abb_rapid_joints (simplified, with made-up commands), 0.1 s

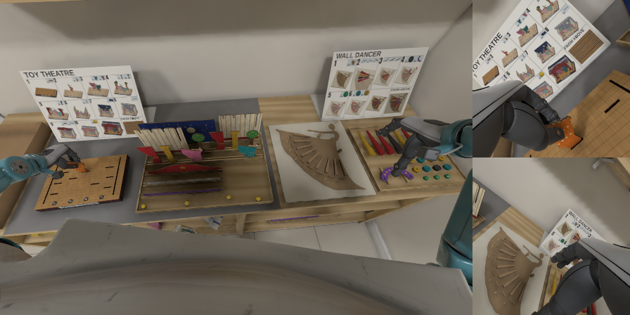R joints 10 26 14 133 31 -105 8, 395 -339 1074, 0 0 -100, 100 0 0, 96, tips 15 -12 123, 21 106 124, 4 106 125. L joints -9 64 -13 64 83 -15 -15, 362 650 848, 8 8 -99, -96 -26 -10, 0, tips 16 -40 124, 22 -53 125, 5 -54 125. Torso joints 428. Base. Head 7 60. Camera 100 8 1469, 50 6 -86, 12 -99 0
T_ROB_R: MoveAbsJ [10.0,26.1,14.4,133.3,30.7,-104.6,8.2], v10, fine, tool0;
T_ROB_R: g_MoveTo 96.0;
T_ROB_R: Set_thumb [15.0,-12.0,123.1];
T_ROB_R: Set_index [21.2,105.6,124.3];
T_ROB_R: Set_middle [4.1,106.3,125.3];
T_ROB_L: MoveAbsJ [-8.5,64.2,-13.0,63.5,83.4,-14.6,-14.5], v10, fine, tool0;
T_ROB_L: g_MoveTo 0.0;
T_ROB_L: Set_thumb [16.0,-39.6,123.8];
T_ROB_L: Set_index [22.0,-52.6,125.3];
T_ROB_L: Set_middle [4.6,-54.0,125.0];
Set_torso [428.4];
Set_base [0.0,0.0,0.0];
Set_head [6.9,59.5];

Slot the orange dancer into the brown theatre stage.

T_ROB_L: MoveAbsJ [-6.3,61.8,-13.2,60.6,86.1,-15.0,-20.1], v150, fine, tool0;
T_ROB_L: Set_thumb [18.7,-56.7,116.9];
T_ROB_L: Set_index [20.1,-39.8,119.6];
T_ROB_L: Set_middle [4.9,-47.4,122.0];
Set_base [-0.1,0.2,0.0];
